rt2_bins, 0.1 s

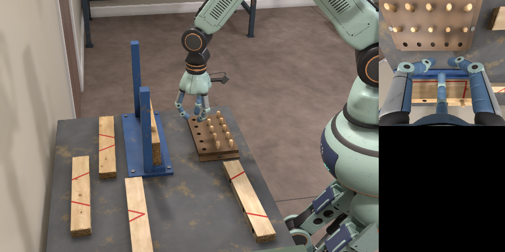R 446 -111 110, 1 1 -100, 35 94 2, 29, tips 0 -23 147, 19 11 147, -19 11 147. Base. Camera 488 1095 876, -2 -83 -56, -100 2 1

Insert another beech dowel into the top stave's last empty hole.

0 116 120 121 128 128 128 202 128 128 128 128 128 128 128 128 128 128 128 128
